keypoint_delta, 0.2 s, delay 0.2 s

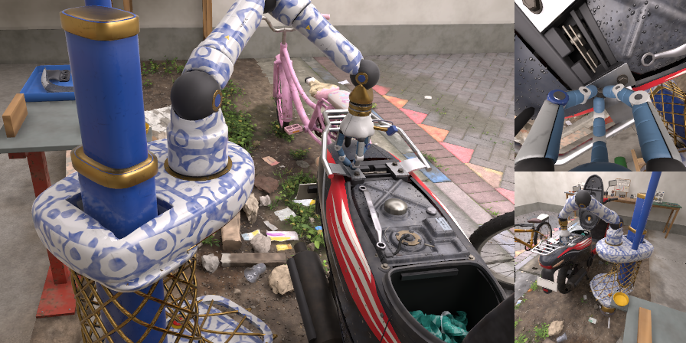R 280 654 1234, 0 100 0, -79 0 -62, 10, tips 0 -14 146, 11 7 145, -12 4 146. Base. Camera 705, 1 49 87, 100 -3 0

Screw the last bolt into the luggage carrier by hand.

R500500500502500506500499494t500499500i502501500m498501500 B500500500
